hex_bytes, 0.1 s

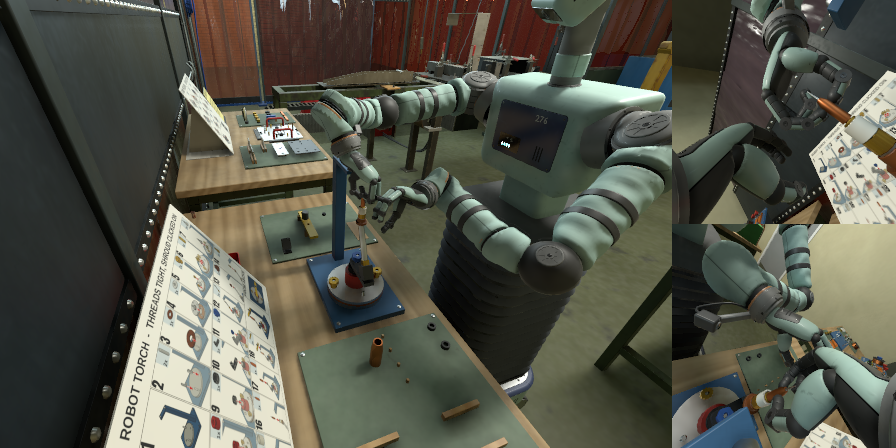R 67 338 607, -2 100 4, 68 4 -73, 4, tips 14 24 90, 16 45 92, 5 36 62. L 99 341 531, -59 55 -60, 38 84 39, 35, tips 13 -16 105, 20 -63 105, 5 -63 105. Base. Camera 624, 1 55 84, 100 -1 0

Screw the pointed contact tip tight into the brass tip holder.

7FF7EE8098087EA9D9FFF8018247F48047DB7F58008007F38048017FE800800800919800800800800800800800800800800800800
